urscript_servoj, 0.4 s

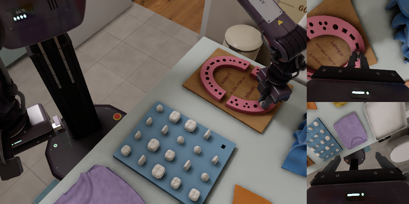R joints 133 22 -123 94 -74 39 155, 487 -134 332, 1 1 -100, 1 -100 -1, 110. L joints 88 56 -123 52 -61 21 -9, 493 535 48, 0 0 -100, 98 -19 0, 13. Torso joints 791. Base. Camera 788 -42 831, -50 27 -82, 49 87 -1
servoj([2.3283, 0.3788, -2.1427, 1.6334, -1.2950, 0.6766, 2.7078]) # right
rq_move(0) # right
servoj([1.5371, 0.9713, -2.1547, 0.9027, -1.0642, 0.3591, -0.1654]) # left
rq_move(225) # left
set_torso([0.791])
set_base([0.000, 0.000, 0.0000])

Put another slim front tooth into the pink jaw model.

servoj([2.3315, 0.3843, -2.1421, 1.6391, -1.2959, 0.6758, 2.7078]) # right
servoj([1.5371, 0.9773, -2.1535, 0.9141, -1.0603, 0.3516, -0.1618]) # left
rq_move(188) # left
set_base([0.000, 0.000, -0.0004])
